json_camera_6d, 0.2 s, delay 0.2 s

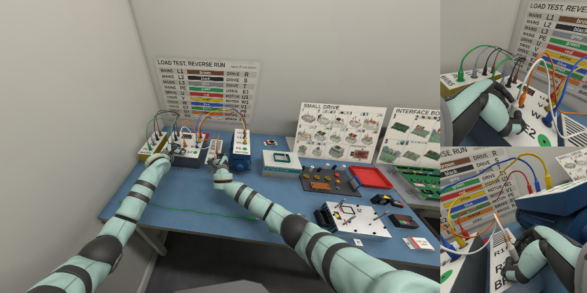R -29 56 759, -62 -15 77, 74 -45 51, 11, tips 15 23 90, 15 56 92, 6 37 62. L -187 7 739, 63 -4 78, 70 47 -54, 11, tips 14 -23 91, 14 -56 91, 5 -37 63. Base. Head -7 36. Camera 602, 1 -75 -66
{"right": {"position": [-0.029, 0.056, 0.759], "rotation": [-0.272, -0.882, -0.386, 0.736, -0.449, 0.507], "gripper": 0.011, "thumb": [0.015, 0.023, 0.090], "index": [0.015, 0.056, 0.092], "middle": [0.006, 0.037, 0.062]}, "left": {"position": [-0.187, 0.007, 0.739], "rotation": [0.343, -0.881, -0.326, 0.697, 0.471, -0.541], "gripper": 0.011, "thumb": [0.014, -0.023, 0.091], "index": [0.014, -0.056, 0.091], "middle": [0.005, -0.037, 0.063]}, "base": [0.000, 0.000, 0.000], "head": [-0.121, 0.620]}

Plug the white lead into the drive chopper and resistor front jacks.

{"right": {"position": [-0.029, 0.056, 0.760], "rotation": [-0.272, -0.882, -0.386, 0.736, -0.448, 0.507], "gripper": 0.011, "thumb": [0.015, 0.023, 0.090], "index": [0.015, 0.056, 0.091], "middle": [0.006, 0.037, 0.062]}, "left": {"position": [-0.188, -0.004, 0.729], "rotation": [0.261, -0.861, -0.437, 0.696, 0.481, -0.532], "gripper": 0.011, "thumb": [0.015, -0.023, 0.091], "index": [0.014, -0.056, 0.091], "middle": [0.005, -0.037, 0.063]}, "base": [0.000, 0.000, 0.000], "head": [-0.120, 0.621]}
